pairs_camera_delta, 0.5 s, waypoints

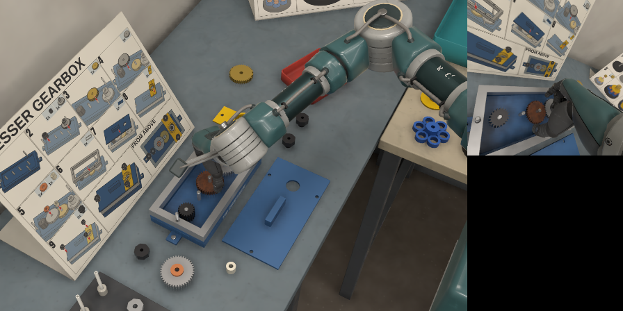R -49 31 1215, 0 60 80, -43 -72 54, 45, tips 15 6 124, 15 88 126, 6 44 74, -10 40 66, -22 39 60. Base. Camera 1043, 0 -61 -79

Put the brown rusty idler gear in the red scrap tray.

position x=+0 y=+19 z=+25 rotation rx=+0.0 ry=+0.0 rz=+0.1 grip=+1 index index_x=+0 index_y=+0 index_z=+0 middle middle_x=+0 middle_y=+0 middle_z=+0 little little_x=+0 little_y=+0 little_z=+0 | base forward=+0 left=+0 turn_left=+0.0
